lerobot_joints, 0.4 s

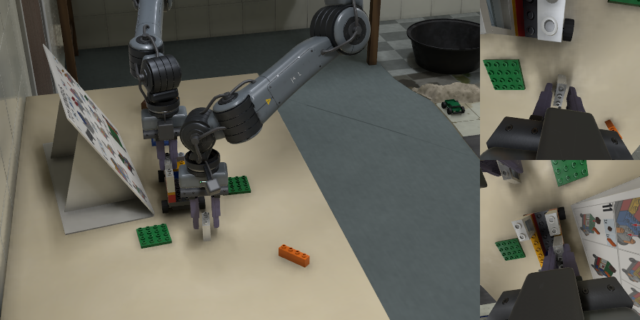R joints 3 1 -36 83 -24 -84 19, 351 -3 91, 0 0 -100, 66 -75 0, 14. L joints 14 11 -27 66 -44 -67 -76, 425 148 36, 0 0 -100, -61 79 0, 30. Torso joints 698. Base. Camera 1465 940 925, -72 -49 -50, -55 84 -3
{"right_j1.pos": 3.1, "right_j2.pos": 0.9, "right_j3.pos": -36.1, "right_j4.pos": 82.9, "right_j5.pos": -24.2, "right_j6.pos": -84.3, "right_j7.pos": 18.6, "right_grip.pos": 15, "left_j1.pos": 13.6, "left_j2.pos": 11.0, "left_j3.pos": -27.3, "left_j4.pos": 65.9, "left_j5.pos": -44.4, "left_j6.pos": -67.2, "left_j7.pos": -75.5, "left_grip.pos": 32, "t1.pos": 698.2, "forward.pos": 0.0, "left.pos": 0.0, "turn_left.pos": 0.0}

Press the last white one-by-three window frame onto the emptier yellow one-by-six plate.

{"right_j1.pos": 3.0, "right_j2.pos": 1.1, "right_j3.pos": -36.1, "right_j4.pos": 81.6, "right_j5.pos": -24.3, "right_j6.pos": -83.1, "right_j7.pos": 18.2, "right_grip.pos": 0, "left_j1.pos": 13.9, "left_j2.pos": 11.0, "left_j3.pos": -28.1, "left_j4.pos": 65.0, "left_j5.pos": -43.5, "left_j6.pos": -66.4, "left_j7.pos": -75.8, "left_grip.pos": 3, "t1.pos": 697.9, "forward.pos": 0.0, "left.pos": 0.0, "turn_left.pos": 0.0}
